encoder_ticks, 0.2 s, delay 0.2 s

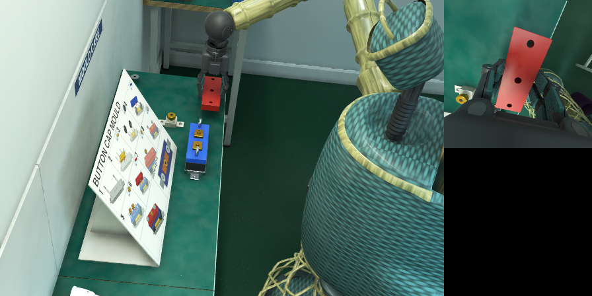R joints 129 54 57 122 -71 -79 -53, 609 -232 64, 0 1 -100, -93 -38 0, 56. Torso joints 434. Camera 86 1070 1099, 25 -70 -67, -90 -42 10
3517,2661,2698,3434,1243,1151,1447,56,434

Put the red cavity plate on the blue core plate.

3556,2591,2759,3469,1323,1139,1542,46,434
